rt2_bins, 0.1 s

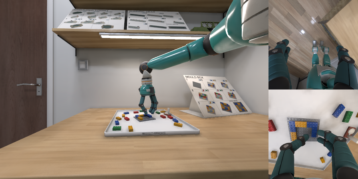R 444 -475 43, -2 -9 -100, -27 -96 9, 22, tips 0 -20 146, 12 19 147, -12 18 147. L 470 156 219, 0 0 -100, 0 -100 0, 126, tips 0 75 145, 12 -74 147, -12 -74 147. Base. Head -46 0. Camera 158 -65 161, 70 -72 0, -72 -70 0

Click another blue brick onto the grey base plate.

0 128 129 128 125 129 133 213 128 129 128 128 128 128 128 128 128 128 128 128 128 128 128 0 128 128 128 128 128 128 128 128 128 128 128 128 128 128
